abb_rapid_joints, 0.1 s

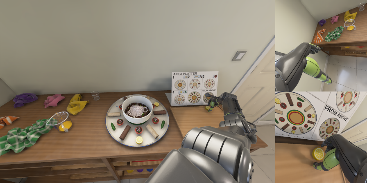R joints -28 59 63 40 54 -50 -7, 109 -873 28, 0 0 -100, 39 -92 0, 40, tips 15 9 125, 14 84 125, 6 44 74, -10 40 66, -21 39 60. L joints 49 113 -5 108 114 -90 15, 290 438 469, 0 0 -100, -100 0 0, 96, tips 15 12 123, 21 -106 124, 4 -106 125, -13 -107 122, -28 -104 102. Torso joints 461. Base. Head -40 37. Camera 85 -57 614, 61 -51 -60, -64 -77 0
T_ROB_R: MoveAbsJ [-27.6,58.8,62.8,40.4,53.5,-50.4,-6.8], vmax, fine, tool0;
T_ROB_R: g_MoveTo 40.2;
T_ROB_R: Set_thumb [15.2,8.8,124.5];
T_ROB_R: Set_index [14.4,84.4,125.4];
T_ROB_R: Set_middle [6.1,43.6,74.2];
T_ROB_R: Set_ring [-10.2,40.0,66.2];
T_ROB_R: Set_little [-21.2,38.9,59.5];
T_ROB_L: MoveAbsJ [48.7,113.0,-4.9,108.2,113.8,-89.9,14.9], vmax, fine, tool0;
T_ROB_L: g_MoveTo 96.0;
T_ROB_L: Set_thumb [15.0,12.0,123.1];
T_ROB_L: Set_index [21.1,-105.7,124.2];
T_ROB_L: Set_middle [4.0,-106.2,125.3];
T_ROB_L: Set_ring [-12.6,-106.9,121.5];
T_ROB_L: Set_little [-28.1,-104.4,102.2];
Set_torso [460.5];
Set_base [0.0,0.0,0.0];
Set_head [-40.0,37.2];

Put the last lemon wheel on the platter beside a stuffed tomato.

T_ROB_R: g_MoveTo 39.0;
T_ROB_R: Set_thumb [15.1,10.9,124.5];
T_ROB_R: Set_index [14.9,82.0,125.4];
T_ROB_R: Set_middle [6.1,43.8,73.8];
T_ROB_R: Set_ring [-10.3,40.2,65.8];
T_ROB_R: Set_little [-20.9,38.8,59.6];
Set_base [-0.1,0.0,0.0];
